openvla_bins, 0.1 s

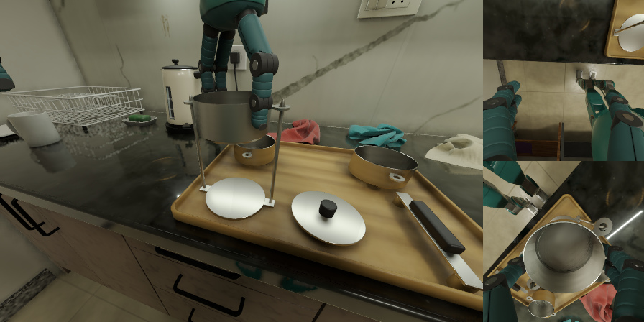R -11 -76 223, 1 86 50, -53 -42 74, 98, tips 0 -58 146, 12 57 146, -12 57 146. L -276 -84 151, 0 86 50, 95 15 -26, 126, tips 0 75 145, 12 -74 147, -12 -74 147. Base. Head 18 30. Camera 1068, 0 -86 -50

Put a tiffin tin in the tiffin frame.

128 130 129 128 128 128 168 128 128 128 128 128 128 128 128 128 128 128 128 128 128 128 255 128 128 128 128 128 128 128 128 128 128 128 128 128 128
